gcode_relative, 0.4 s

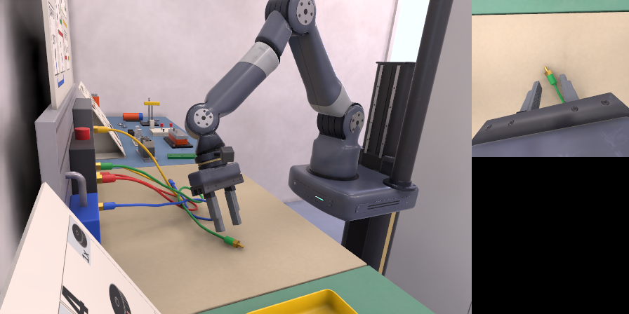R 503 177 898, -16 42 -89, 94 34 0, 38. Base. Camera 755 705 1209, -42 -86 -27, -90 42 7

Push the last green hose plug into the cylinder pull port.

G91 G1 X-2.3 Y8.5 Z-28.0
